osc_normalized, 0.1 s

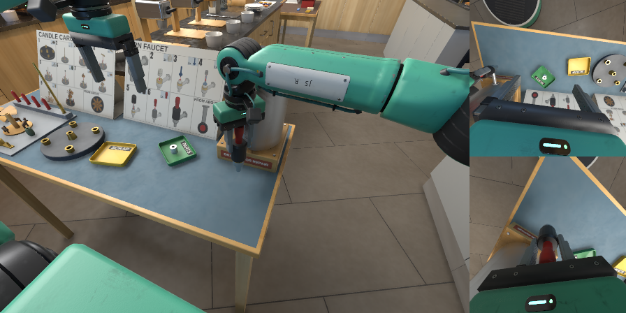R 526 200 147, 0 1 -100, -76 65 0, 41. L 443 449 306, 0 0 -100, 0 100 0, 110. Camera 132 38 507, 66 29 -69, 40 -92 0

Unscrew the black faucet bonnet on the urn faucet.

[0.000, -0.002, -0.003, 0.001, -0.001, 0.037, 0.41, 0.000, 0.000, 0.000, 0.000, 0.000, 0.000, -1.00]
